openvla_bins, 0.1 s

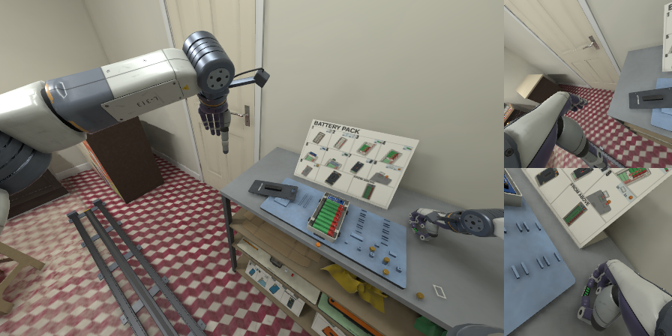R 612 237 628, 0 81 58, 20 -57 80, 8, tips 18 30 107, 18 62 109, 6 44 65, -10 41 58, -21 40 53. L -83 -82 490, 0 81 58, 23 57 -79, 96, tips 15 12 123, 21 -106 124, 4 -106 125, -13 -107 122, -28 -104 102. Base. Camera 559, 0 -81 -58

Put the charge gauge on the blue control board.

127 124 125 128 128 128 0 128 128 128 128 128 128 128 129 127 127 129 127 128 129 127 128 128 128 128 128 128 255 128 128 128 128 128 128 128 128 128 128 128 128 128 128 128 128 128 128
